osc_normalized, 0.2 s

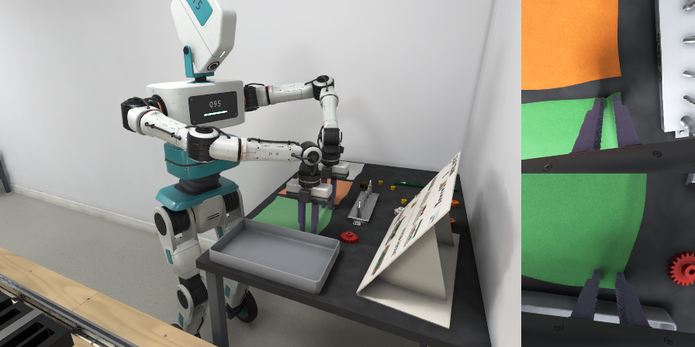R 540 41 14, 0 0 -100, 94 33 0, 25. L 471 241 14, 0 0 -100, 94 33 0, 18. Base. Camera 1081 -645 538, -69 63 -35, 68 73 -3

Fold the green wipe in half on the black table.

[0.000, 0.000, 0.000, 0.000, 0.000, 0.000, 0.73, 0.000, 0.000, 0.000, 0.000, 0.000, 0.000, 0.73, 0.000, 0.000, 0.000]
